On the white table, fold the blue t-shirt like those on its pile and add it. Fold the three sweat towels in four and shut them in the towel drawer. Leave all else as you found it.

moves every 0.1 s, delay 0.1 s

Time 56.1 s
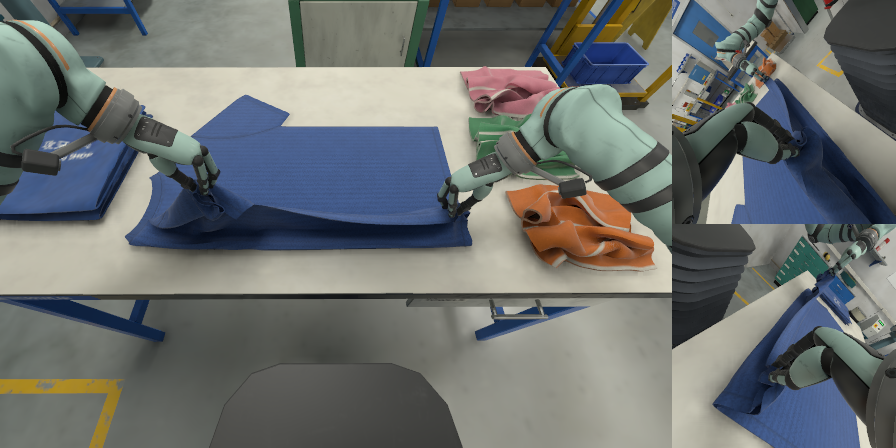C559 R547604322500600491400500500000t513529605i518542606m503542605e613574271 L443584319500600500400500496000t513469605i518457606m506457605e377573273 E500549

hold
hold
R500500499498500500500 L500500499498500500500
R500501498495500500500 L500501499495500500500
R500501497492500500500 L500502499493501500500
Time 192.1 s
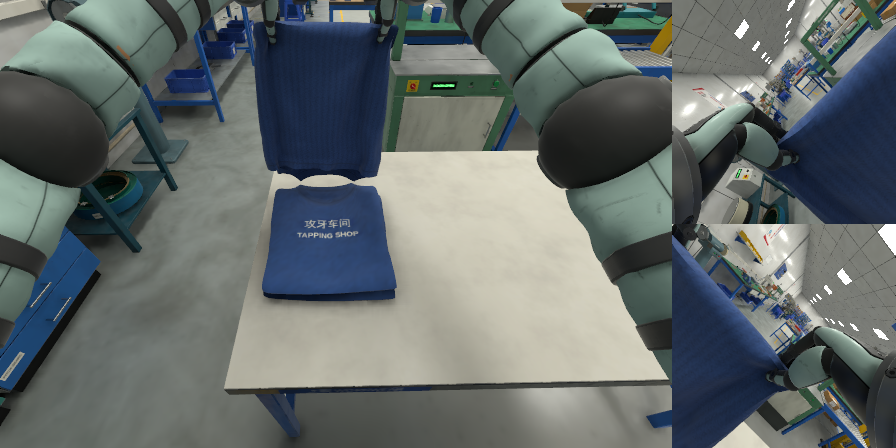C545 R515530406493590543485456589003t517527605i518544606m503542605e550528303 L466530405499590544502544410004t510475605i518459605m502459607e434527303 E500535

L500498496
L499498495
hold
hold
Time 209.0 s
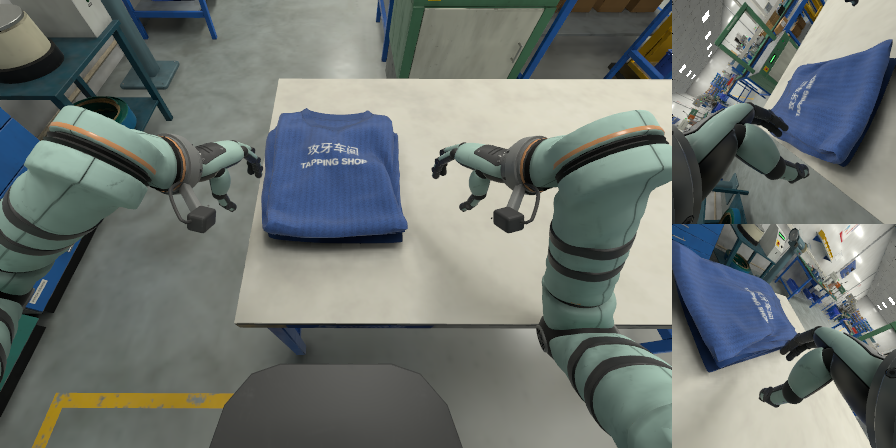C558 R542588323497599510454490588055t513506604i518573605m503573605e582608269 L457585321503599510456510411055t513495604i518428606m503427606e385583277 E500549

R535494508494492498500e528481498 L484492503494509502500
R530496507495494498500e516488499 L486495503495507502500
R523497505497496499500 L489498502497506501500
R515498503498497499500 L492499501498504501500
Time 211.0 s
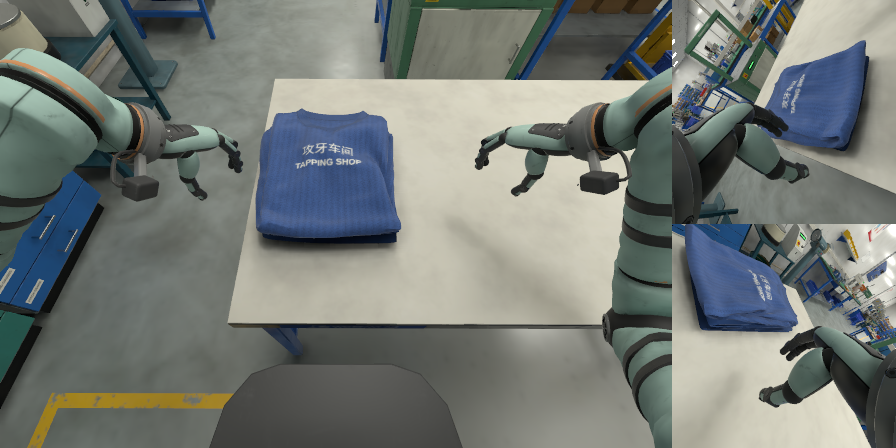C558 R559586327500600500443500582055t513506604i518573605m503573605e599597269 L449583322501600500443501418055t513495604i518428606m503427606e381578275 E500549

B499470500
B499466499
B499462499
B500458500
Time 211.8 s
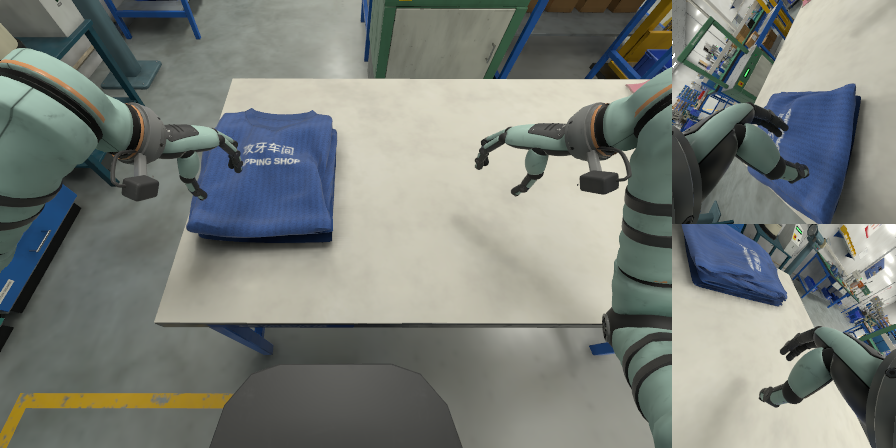C558 R559586327500600500443500582055t513506604i518573605m503573605e599597268 L449583322501600500443500418055t513495604i518428606m503427606e381578274 E500549

B499441500
B499438499
B499435499
B499433500
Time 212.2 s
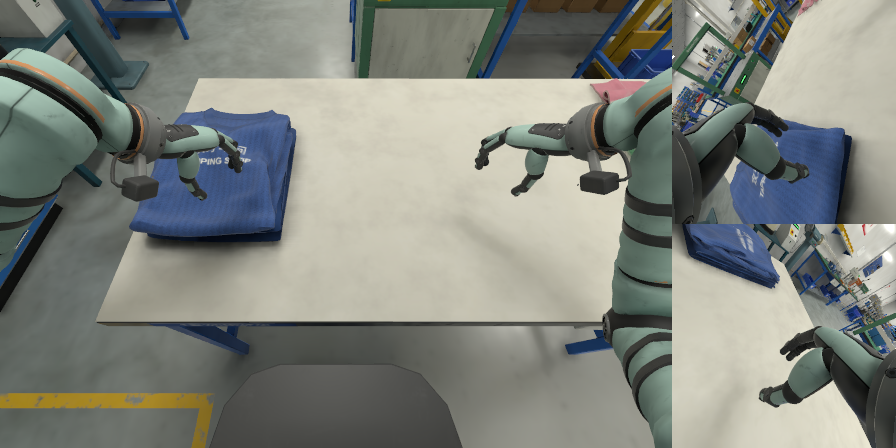C558 R559586327500600500443500582055t513506604i518573605m503573605e599597269 L449583322500600500443501418055t513495604i518428606m503427606e380578275 E500549

B499432500
B499430499
B499429499
B499428500
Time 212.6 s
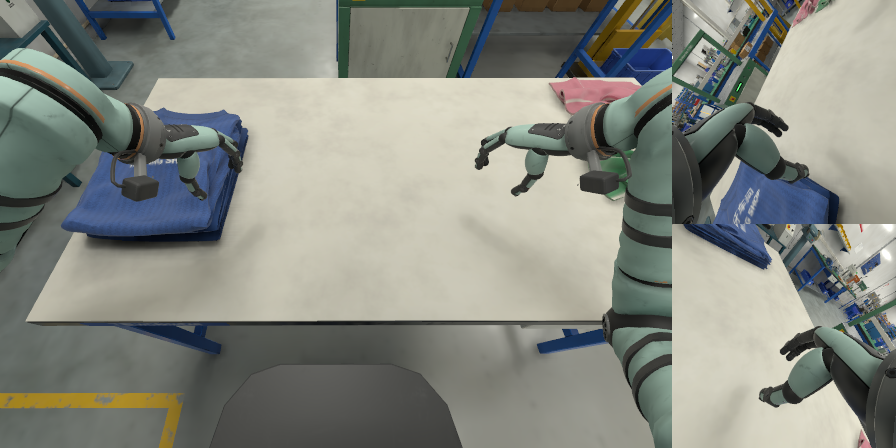C558 R559586327500600500443500582055t513506604i518573605m503573605e598597269 L449583322500600500443500418055t513495604i518428606m503427606e380578275 E500549

B499427500
B499427499
B499427499
B499428499
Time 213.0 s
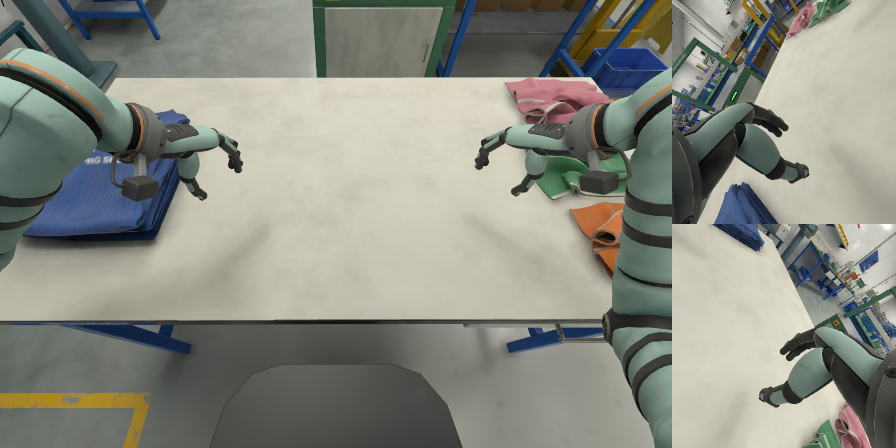C558 R559586327500600500443500582055t513506604i518573605m503573605e598597269 L449583322500600500443500418055t513495604i518428606m503427606e380578275 E500549

B499428499
B499429500
B499431500
B498432499
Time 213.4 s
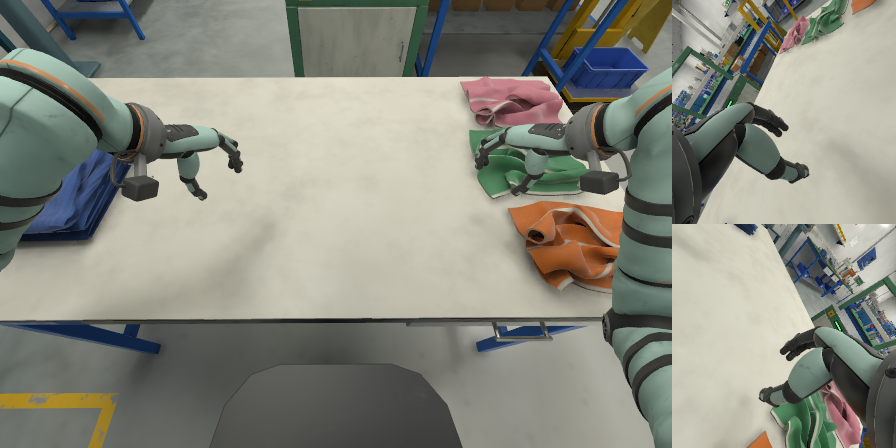C558 R559586327500600500443500582055t513506604i518573605m503573605e598597269 L449583322500600500443500418055t513495604i518428606m503427606e380578275 E500549

B498433499
B499436500
B500439500
B499441499
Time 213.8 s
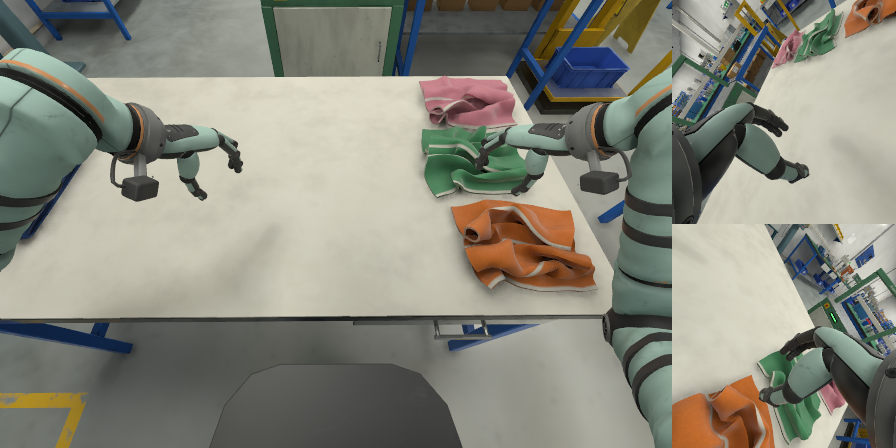C558 R559586327500600500443500582055t513506604i518573605m503573605e598597269 L449583322500600500443500418055t513495604i518428606m503427606e379578275 E500549

B499444499
B499447500
B499451500
B499455499
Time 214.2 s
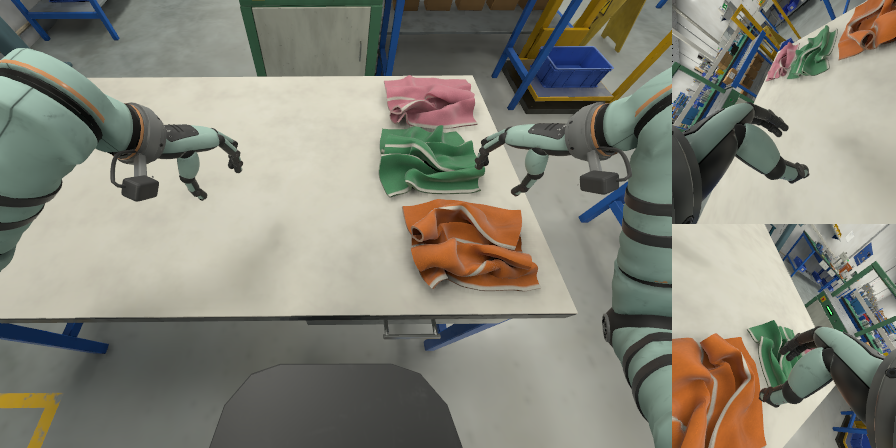C558 R559586327500600500443500582055t513506604i518573605m503573605e598597268 L449583322500600500443500418055t513495604i518428606m503427606e379578275 E500549

B500459499
B500462500
B499466500
B499471500
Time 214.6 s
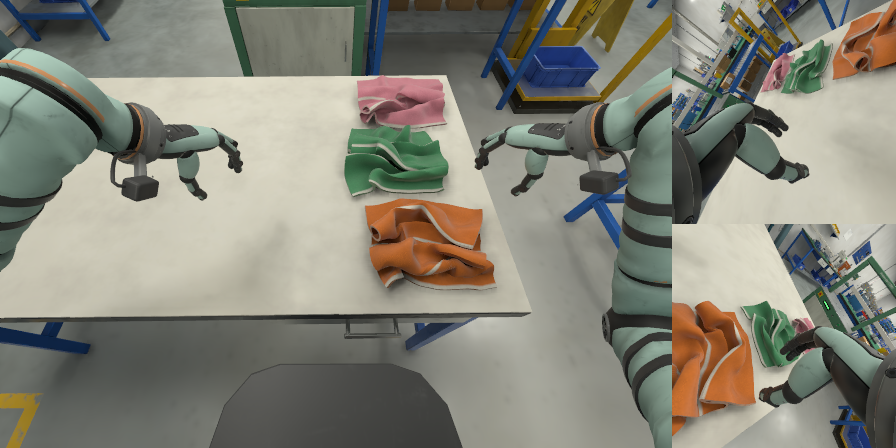C558 R559586327500600500443500582055t513506604i518573605m503573605e598597269 L449583322500600500443500418055t513495604i518428606m503427606e380578275 E500549

B500476500
B500480500
B500485500
B500490500
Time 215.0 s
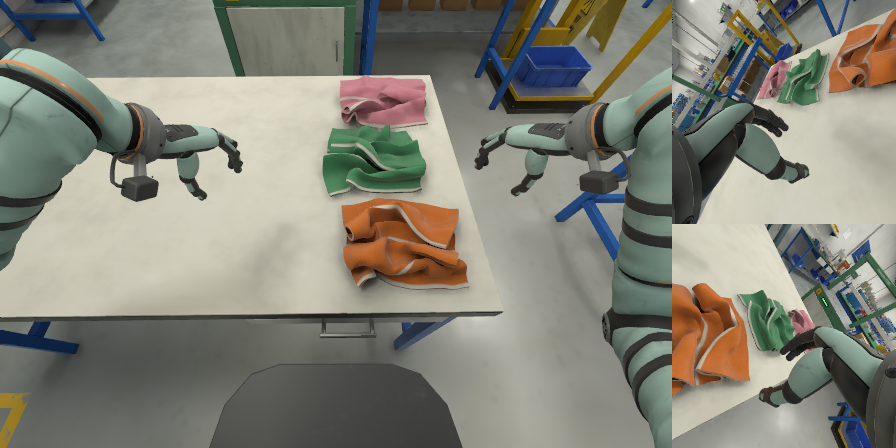C558 R559586327500600500443500582055t513506604i518573605m503573605e597597269 L449583322500600500443500418055t513495604i518428606m503427606e379578275 E500549

B500495500
hold
hold
hold
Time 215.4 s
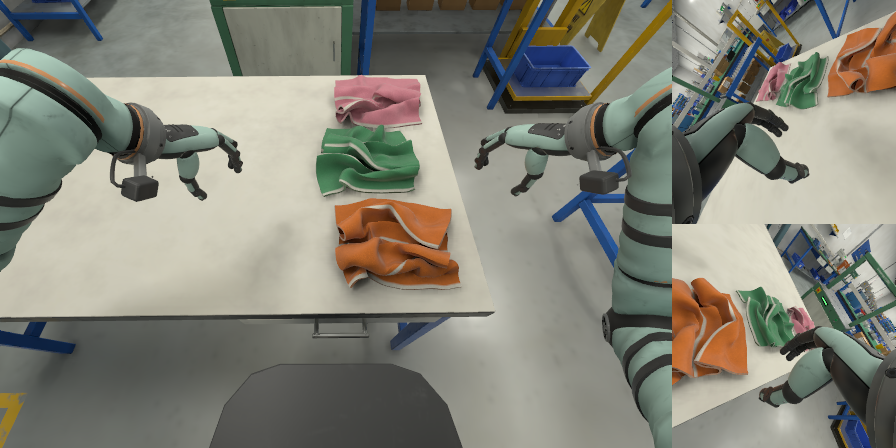C558 R559586327500600500443500582055t513506604i518573605m503573605e598597269 L449583322500600500443500418055t513495604i518428606m503427606e379578275 E500549

hold
hold
hold
E491495
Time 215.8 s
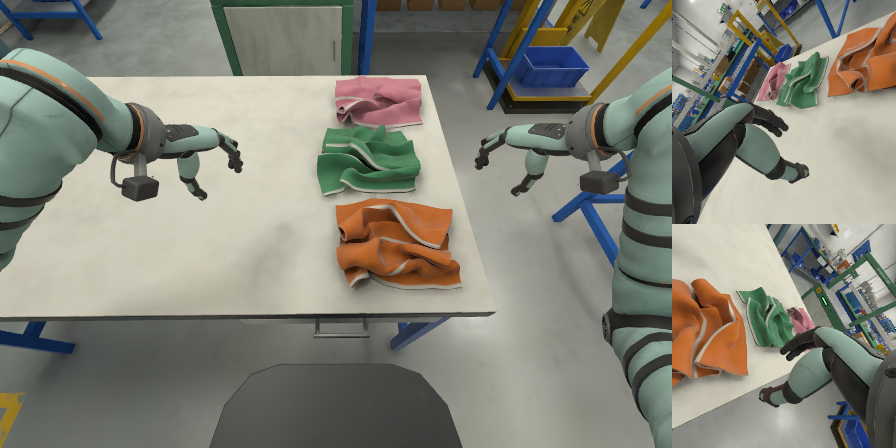C558 R559586327500600500443500582055t513506604i518573605m503573605e598597269 L449583322500600500443500418055t513495604i518428606m503427606e380578275 E500549

E480489
E475487
E481491
hold
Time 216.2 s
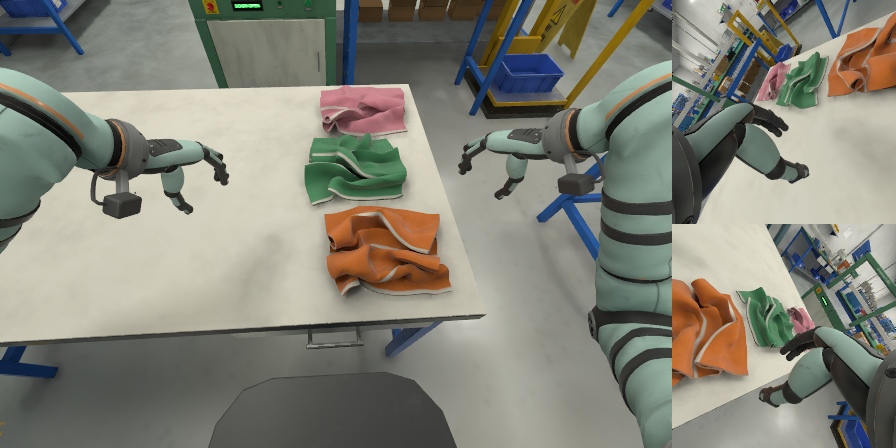C556 R553586330500600500438500578055t513506604i518573605m503573605e596598274 L444584319500600500448500415055t513495604i518428606m503427606e378579267 E496547

hold
hold
hold
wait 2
B499499500
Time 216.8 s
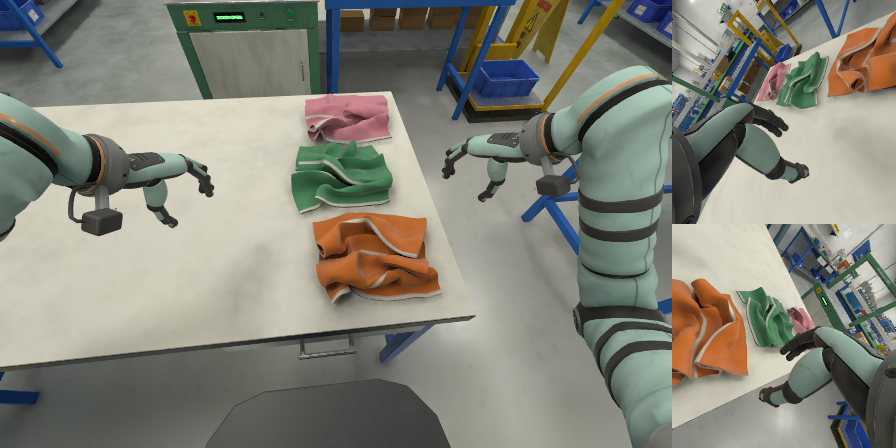C555 R550587332500600500435500576055t513506604i518573605m503573605e594598278 L441584317500600500451500413055t513495604i518428606m503427606e377579263 E494546

B492493500
B482484501
B473475502
B465468502
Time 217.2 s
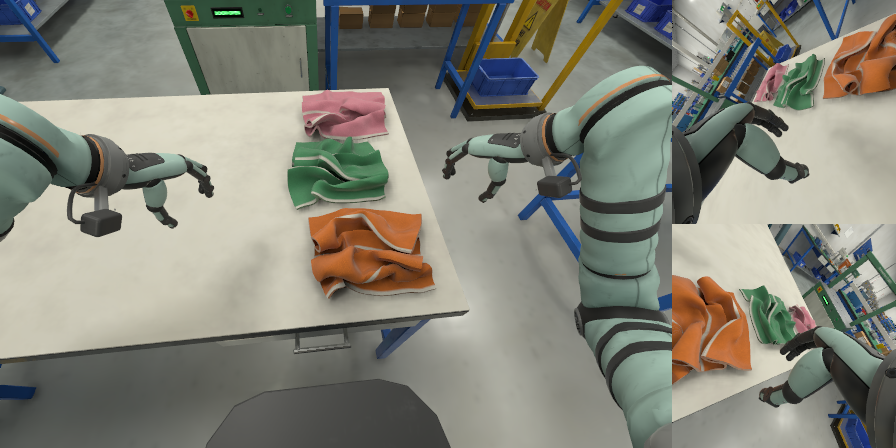C556 R550587331500600500435500576055t513506604i518573605m503573605e595598277 L442584316501600500451500413055t513495604i518428606m503427606e377579262 E494546

B459464502
B457462502
B459463502
B464468501
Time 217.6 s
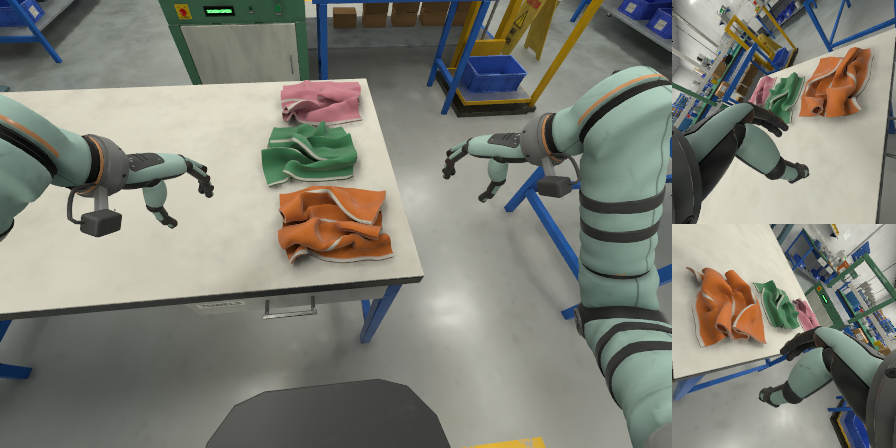C555 R550586332500600500435499576055t513506604i518573605m503573605e592598280 L441583317500600501451501413055t513495604i518428606m503427606e374579265 E494546

B471475501
B481483501
B491492501
hold
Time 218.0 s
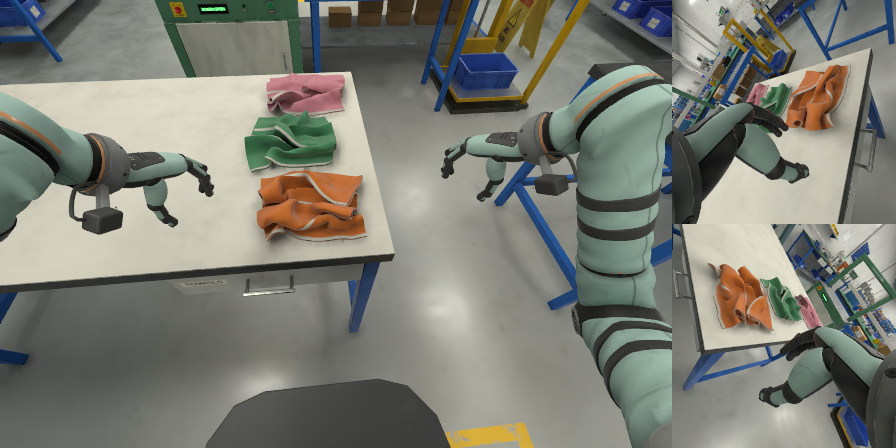C555 R549587333499600500435499576055t513506604i518573605m503573605e592598280 L440583318500600501451500413055t513495604i518428606m503427606e375579265 E494546

hold
hold
hold
hold
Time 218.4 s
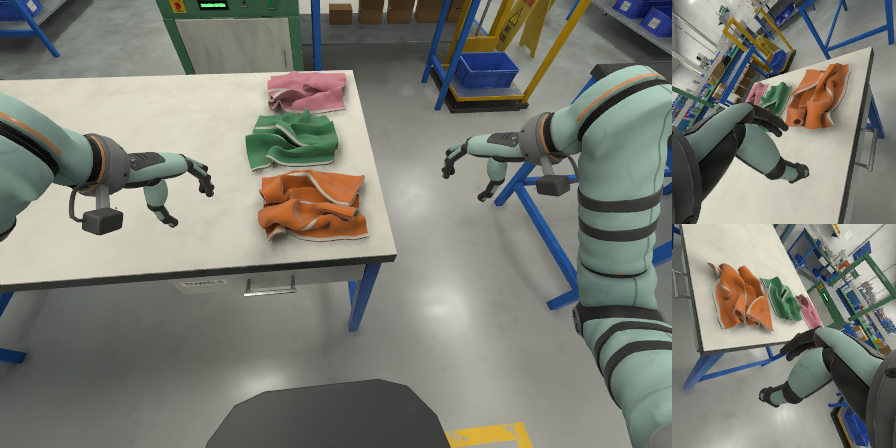C556 R550587332500600500435500576055t513506604i518573605m503573605e595598277 L441584317500600500451500413055t513495604i518428606m503427606e377579262 E494546

hold
hold
hold
R495500499500502500500t500506500i500494500m500495500 L502501500502498500500t500494501i500503500m500505500
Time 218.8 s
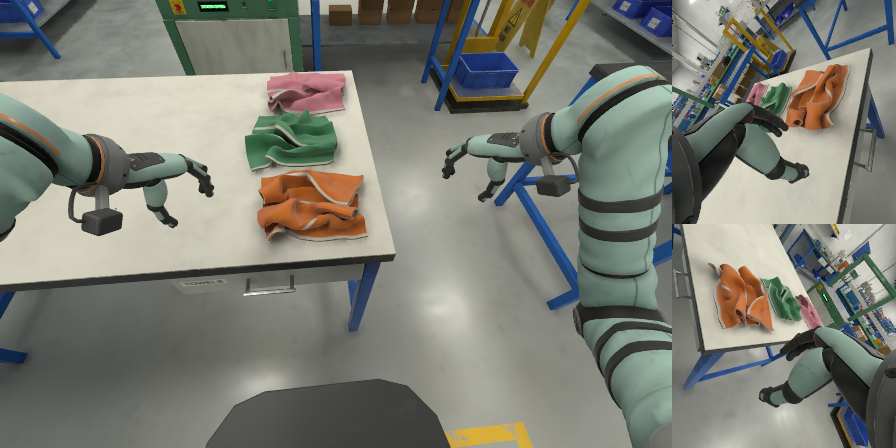C555 R550587332500600500435500576055t513506604i518573605m503573605e594598278 L441584317500600500451500413055t513495604i518428606m503427606e377579263 E494546

R491502497501503500500t500512500i500488500m500489500 L506504500504496499500t500488501i500509500m500511500
R487505497501505501500t500512500i500488500m500488500 L509507501505493498500t500489500i500510500m500511500
R483507498501507501500t500504500i500498500m500499500 L511509502507491498500t500498499i500501499m500501499
R479510498502508501500t501510499i500495500m500498500e479514500 L513512502509490498500t501490498i500506499m500503499
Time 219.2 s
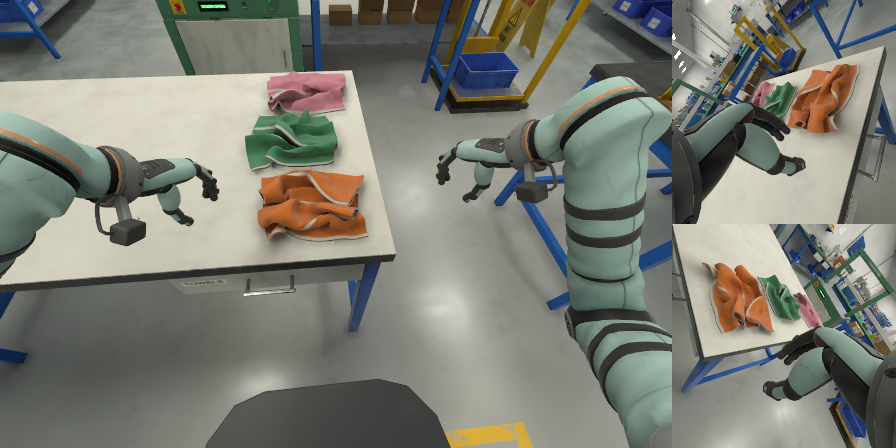C555 R545589332499600501440499580034t513516604i518562605m503563605e592600278 L444587318502600507458507409036t513485605i518436606m503437606e378582262 E494546

R477511498502508501500t500502500i500498500m500497500e475517498 L515514502509489498500t500501500i500502500m500501500
R476512497502508501500t500503500i500496500m500497500e476515497 L515515501509489498500t500493499i500508499m500505499
R477513498502509501500t500510498i500491498m500494499e476515495 L514515500510489498500t501488497i500511498m500507499
R478513498502509501500t500499500i500499500m500499500e476515493 L514516500510488498500t500499500i500501500m500501500
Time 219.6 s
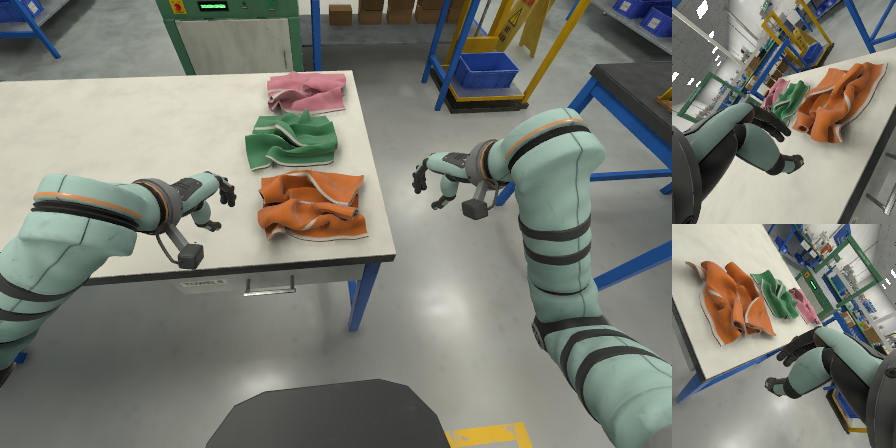C556 R535595331498600504451496587028t513520604i518560605m503561605e583606277 L450594320503598521474520406029t513481604i518440605m503439605e385593261 E494546

R479513498502509501500i500502500e476514492 L514517500510488498500t500504501i500496501
R479515498502509501500i500505501 L514517499510489498500
R479515498502509501500t500497501 L514517499510489498500
R480515499502509501500 L513517499511489498500
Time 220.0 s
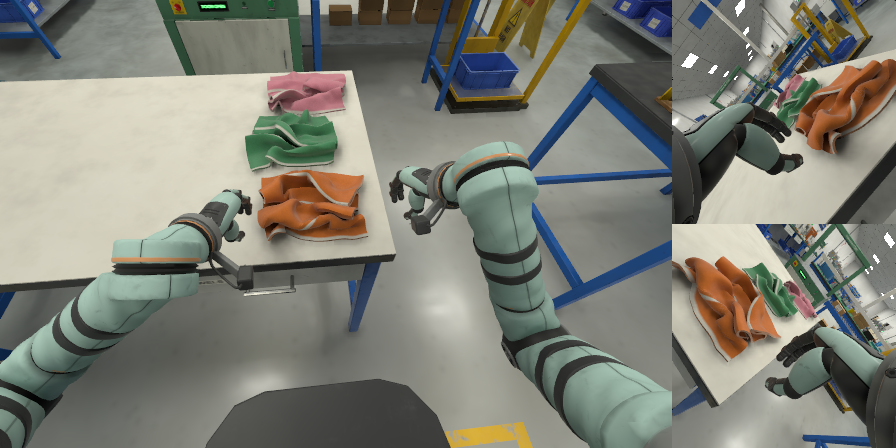C555 R525602331498600507464493593028t513520604i518560605m503560605e573613273 L456602321501594535492535407030t513481604i518439605m503439605e394605256 E494546

R480516499502509501500 L513518499512490499500
R480517499502509500500 L513519498512491500500
R481518500502509500500 L513519497512491501500
R484518500502509501500 L511518496512492501500
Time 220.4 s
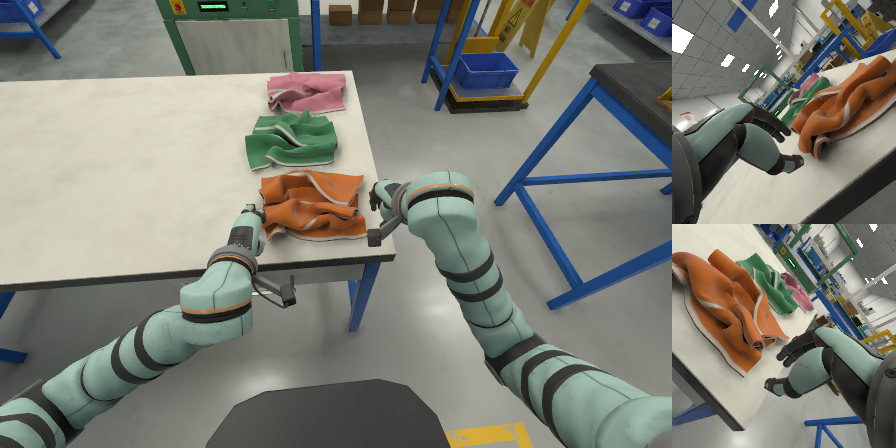C555 R516610331498600510478490597029t513519605i518560605m503560605e566616269 L462610321495586550507551414031t513482604i518439605m503439605e402612250 E494546

R486516500502508501500 L510517495511494501500
R489512500501506500500 L508513496508495501500
R492508500501505500500 L505508497506496501500
R496504500 L503504498
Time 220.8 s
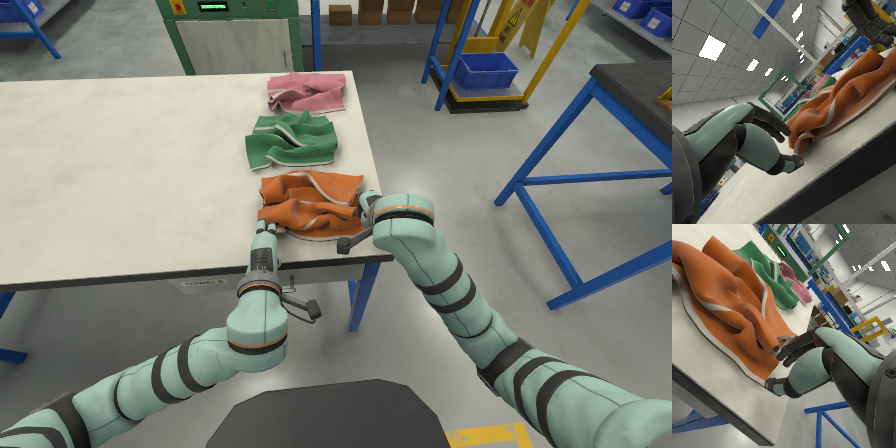C555 R510617332499599512489488599029t513519605i518560605m503560605e563618267 L466617320489578562514563423031t513482604i518439605m503439605e407616246 E494546

hold
hold
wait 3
R501498499
hold
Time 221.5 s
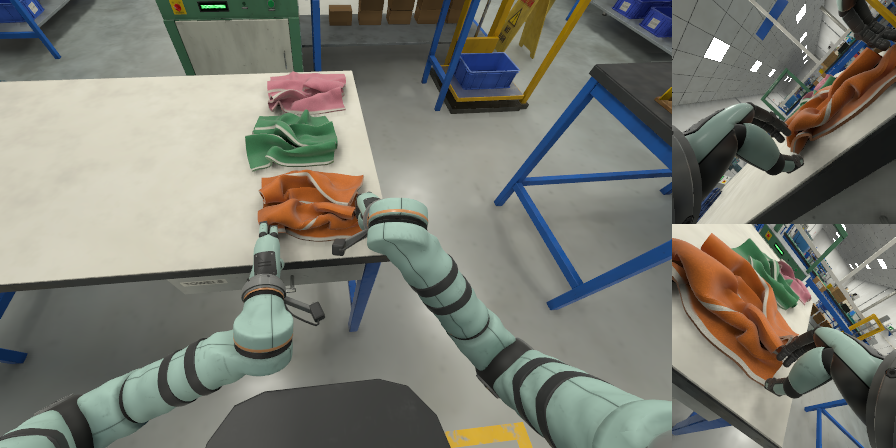C555 R510618332499599512490488599029t513519605i518560605m503560605e562618266 L466618320488577563514564424031t513482604i518439605m503439605e407616246 E494546

hold
hold
R499502500 L500501502
R499506500499500500500 L500503506501500500500e497497507
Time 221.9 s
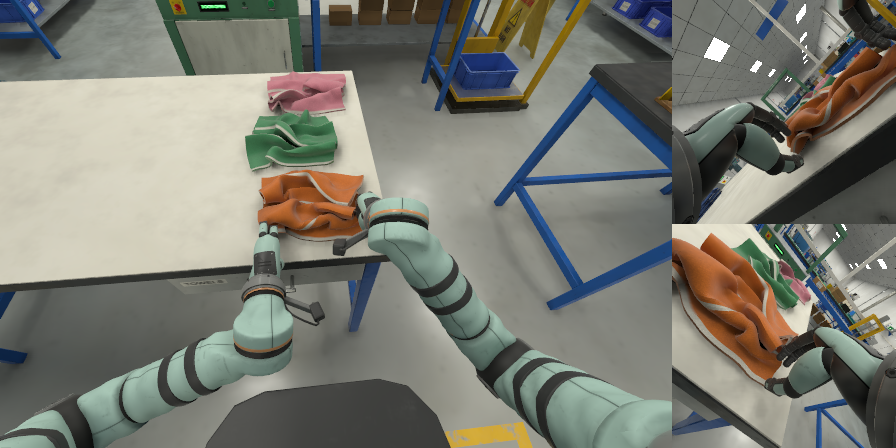C555 R510618332499599512490488599029t513519605i518560605m503560605e562618266 L466618320488577563514564424031t513482604i518439605m503439605e407616246 E494546

R499509500 L499503510e497496510
R499510500499500500500 L499502514e499496510
R500508500499500500500 L498501515e499495510
R500506499 L498499515e499495510
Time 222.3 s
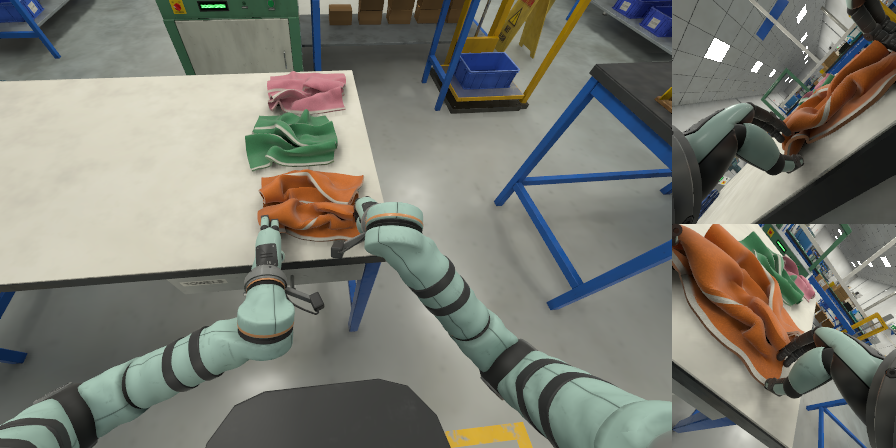C555 R509622332499599511490489599029t513519605i518560605m503560605e564618266 L466620325488576563514564425031t513482604i518439605m503439605e407615249 E494546

R500504499 L498498512e499496509
Rt500499500 L498499509
L499499505
hold
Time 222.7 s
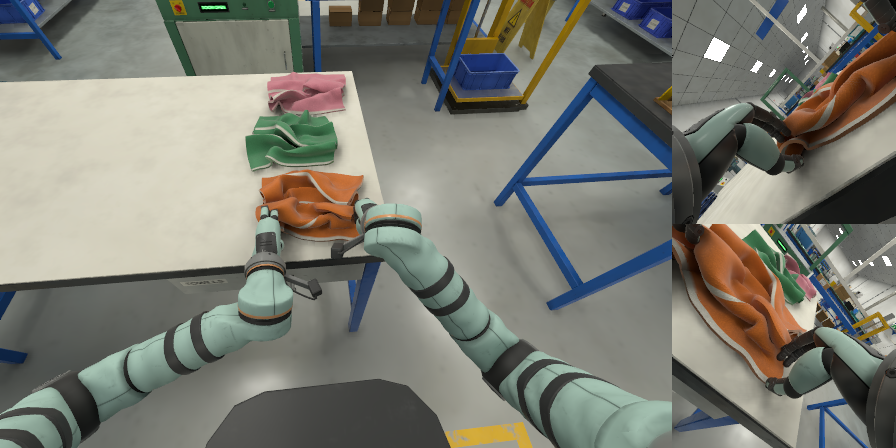C555 R509623333499599510490490599028t512520604i518560605m503560605e564618266 L465620331488576563514565425031t513482604i518439605m503439605e406613253 E494546

Rt500498501
Rt500498501
hold
Rt500497501
L501499500
hold
L501499500
Rt501496500
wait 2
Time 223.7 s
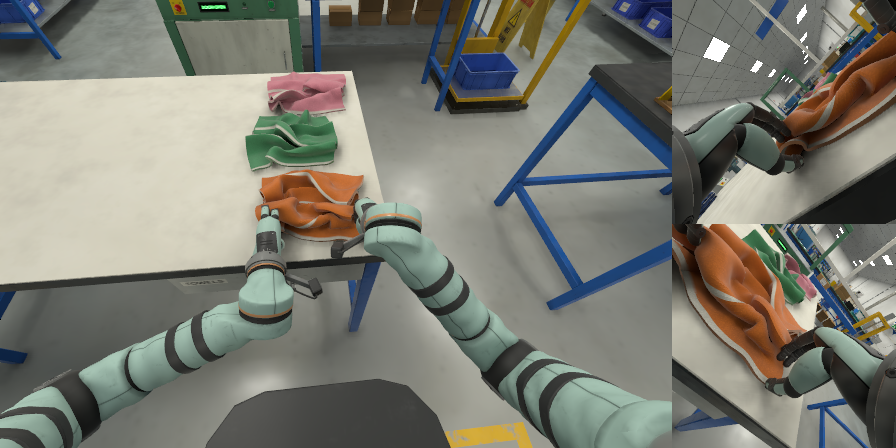C555 R509623333499600510490490599029t512519604i518560605m503560605e564618266 L465620331488576563514564425031t513482604i518439605m503439605e407613253 E494546

R501503499t500503500i500495500m500496500 Lt500495500i500505500m500504500
R501503498
Ri500495500m500495500 L500499500t500495500i500505500m500504500
R501503498t500502501i500495500m500495500 Lt500496500i500506500m500504500
Rt500502501i500495500 Lt500496500i500505500m500504500
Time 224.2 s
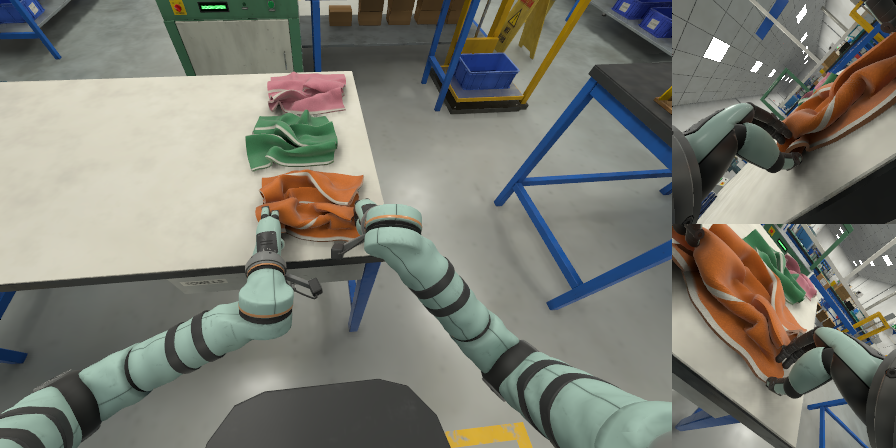C555 R509623332499599510490490599022t512521604i518556605m503556605e564618266 L465620331488576563514564425023t513478604i518443605m503442605e407613254 E494546

R500503499t500502501i500495500m500495500 Li500506500m500504500
R500503498t500503500i500494500m500495500 Lt500496500i500506500m500505500
R501504498t500504500i500494500m500495500 Lt500496500i500506500
Rt501504500i500494500m500495500 Lt500496500i500506500m500505500
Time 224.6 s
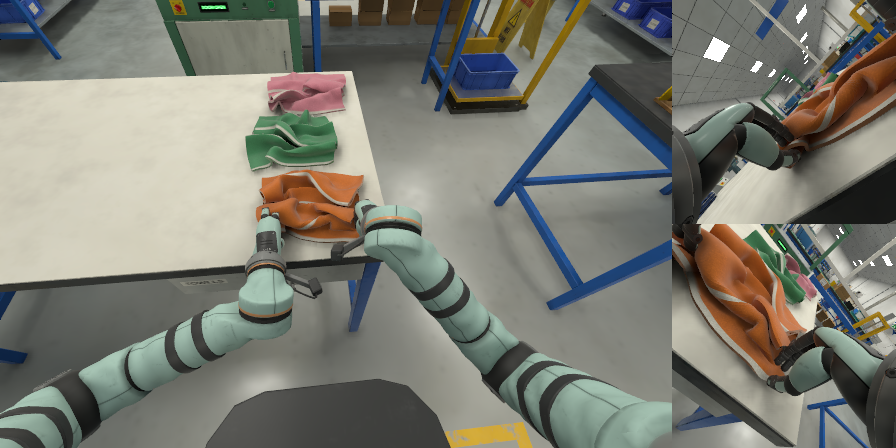C555 R509623332499599510490490599014t512524604i518551606m503551605e564619266 L465620331488576563514564425013t513474604i518450606m503447605e407613254 E494546

R501503499i500493500m500495500 Lt499496500i500506500m500505500
Rt500504500i500493499m500495500 L500500500t499496500i500506499m500505500
Ri500492498m500495500 Lt500495500i500507498m500505500
Rt500504500m500495500 Lt500494500i500507498m500505500
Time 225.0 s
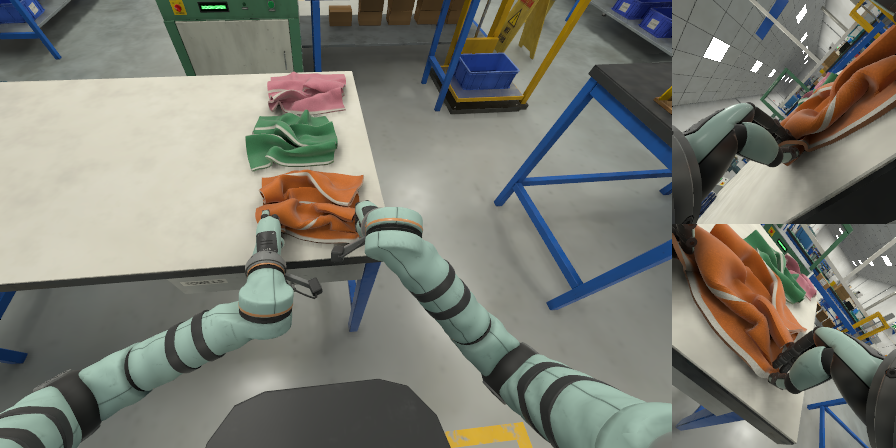C555 R509623331499599510490490599005t512528604i518545606m503546605e564619265 L465620331488576563514564425004t513471605i518455606m503453605e407613253 E494546

Rt501504500m500495500 Lt500496499m500506499
Rt501501500i499499500m500498500 Lt500498499i499502499m500506499
Rt501508498i499494498m500497499 Lm500507499
Rt502516495i498488495m501495497 Lt501487496i499507497m501503498
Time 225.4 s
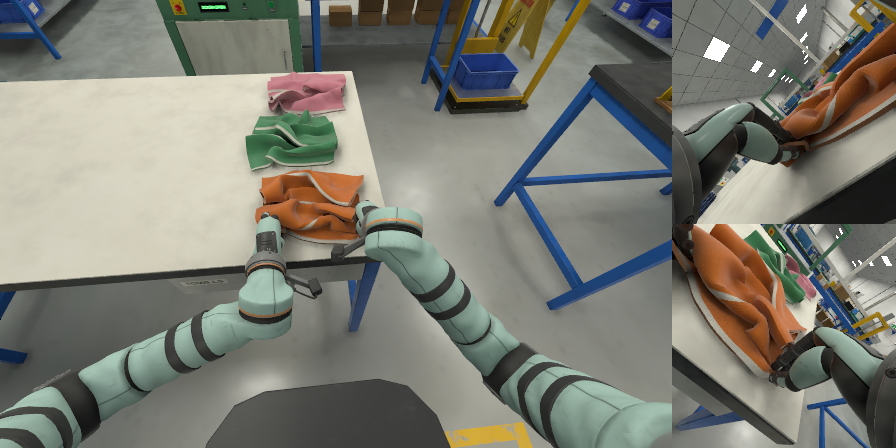C555 R509623331499599510490490599000t512529605i518542605m503541606e564619265 L465621331488576563514564425002t513472606i519458606m503457606e407613253 E494546

Rt503520492i498486493m501494496 Lt502479494i499510496m501504497
Lt503473490i498514494m501505496
Rm500495497
R500502499 Lt502474490
